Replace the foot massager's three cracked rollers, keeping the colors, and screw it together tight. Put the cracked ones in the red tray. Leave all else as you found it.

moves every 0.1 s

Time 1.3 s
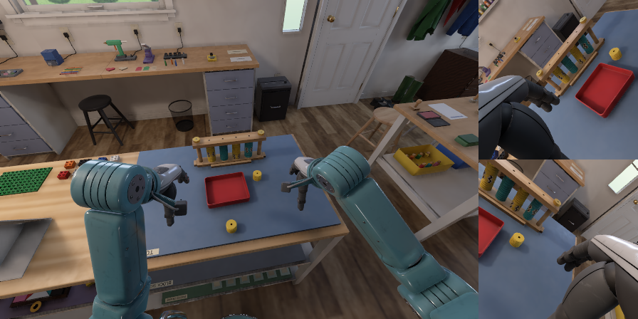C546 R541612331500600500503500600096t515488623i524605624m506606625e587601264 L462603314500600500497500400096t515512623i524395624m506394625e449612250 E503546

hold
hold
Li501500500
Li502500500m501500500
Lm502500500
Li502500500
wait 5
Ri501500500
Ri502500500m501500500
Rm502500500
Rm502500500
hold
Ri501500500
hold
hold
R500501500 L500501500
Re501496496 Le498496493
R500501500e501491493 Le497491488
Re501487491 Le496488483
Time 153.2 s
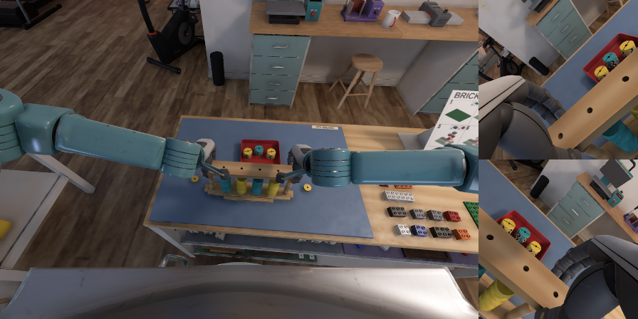C556 R541626325500600500505500600041t516519624i524575626m507575625e610561287 L477626328499600500494500400041t515482624i524425626m507425625e407550297 E500556

R500522500 L500521500
R500517500 L500518500
R500516499t500510498i500495499m499495498 L500516500t500489498i500505499m500505499
R500511500t500503500i500498500m500498500 L500510500t500496500i500502500m500502500
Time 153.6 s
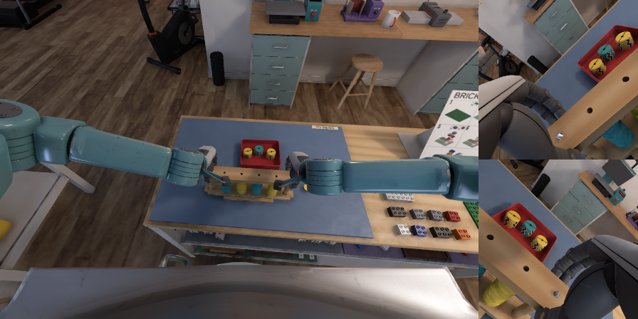C556 R541634325500600500505500600041t516518624i524575626m507575625e609565286 L477634328500600500494500400041t515482624i524425626m507425625e409556296 E500556

R500505500t500499500i500501500m500501500 L500505500t500501500i500499500m500499500
Rt500499500i500502500m500502500 Lt500501500i500499500m500499500
Rt500499500i500502500m500502500 Lt500502500i500498500m500498500
Rt500498500i500503500m500503500 Lt500502500i500497500m500497500
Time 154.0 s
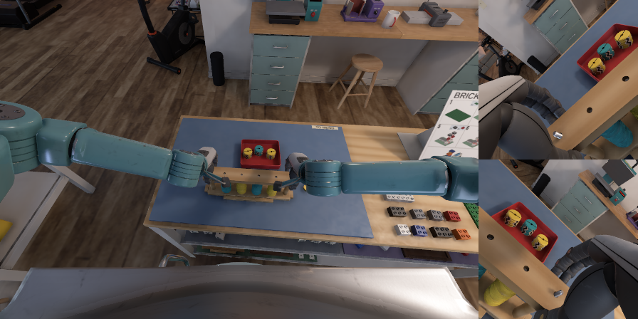C556 R541635325500600500505500600045t515516624i524577626m507577625e609566286 L477635329500600500494500400046t515484625i524423626m507423625e409556296 E500556

Rt500494500i500505500m500506500 Lt500506500i500494500m500494500
Rt500494500i500506500m500506500 Lt500506500i500493500m500494500
Li500495500
hold
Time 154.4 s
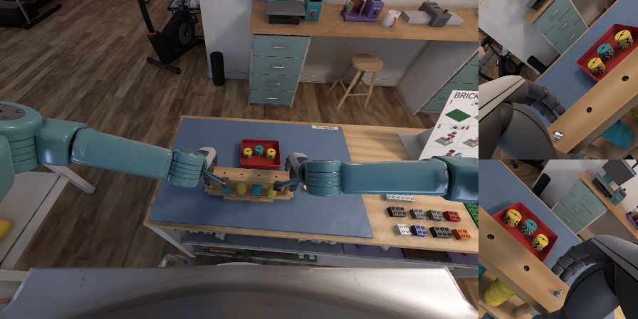C556 R541635325500600500505500600056t515511624i524582626m507582625e609566286 L477635328500600500494500400057t515489625i524417626m507418625e409557296 E500556

hold
Le496508495
Le491521488
Le490530482
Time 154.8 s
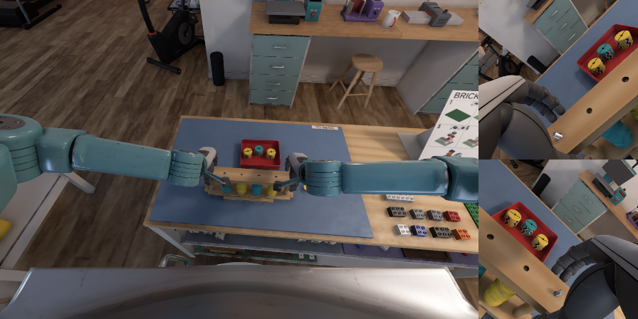C556 R541635325500600500505500600057t515510624i524583626m507583625e608566286 L477635329500600500494500400058t515490625i524417626m507417625e407560294 E500556

R500500500 Le491532480
L500500500e494531479
Le497531479
Le499530478
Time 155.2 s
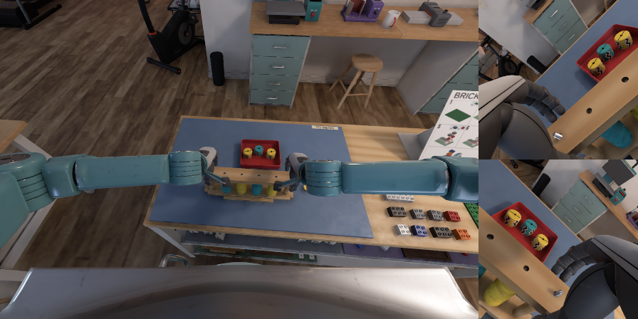C556 R541635325500600500505500600057t515510624i524583626m507583625e609566286 L477635329500600500494500400058t515490625i524417626m507417625e405574285 E500556

Le501530477
Le504529476
Le507528475
Le509528475
